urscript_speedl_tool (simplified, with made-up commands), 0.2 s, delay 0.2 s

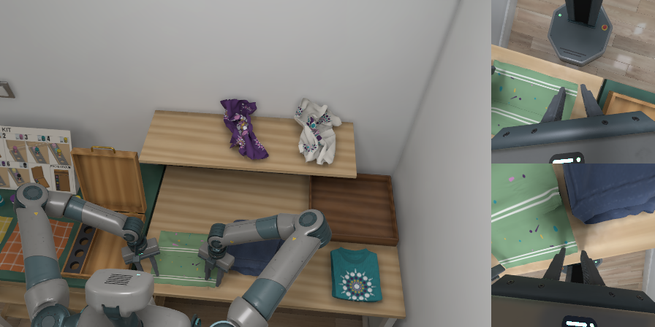R -145 1598 767, -14 98 -16, 85 4 -52, 38. L -388 1596 790, 10 98 -18, -94 4 -33, 38. Base. Camera 1637, -1 76 64, 100 1 0

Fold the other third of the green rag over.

right: speedl(in_tool([0.009, 0.001, 0.038, 0.00, 0.00, 0.00]), a=5)
right: rq_move(179)
left: speedl(in_tool([-0.011, -0.001, 0.041, 0.00, 0.00, 0.00]), a=5)
left: rq_move(178)
set_base([0.000, 0.000, 0.00])
